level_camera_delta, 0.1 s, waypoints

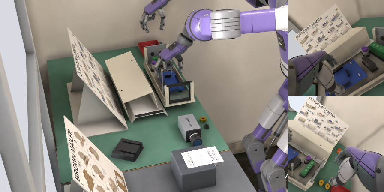R -6 813 1851, -1 100 0, -97 -1 -22, 49, tips 15 15 125, 24 79 126, 7 79 125, -10 40 66. L 46 901 1607, 0 100 0, 97 0 23, 75, tips 15 -2 124, 24 -92 126, 7 -92 125, -10 -40 66. Base. Camera 959, -3 53 85, 100 6 0

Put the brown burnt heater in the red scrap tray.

R500500500500500500501t500500500i500500500m500500500r500500500 L500512500499500500499t500500500i500500500m500500500r500500500 B500500500
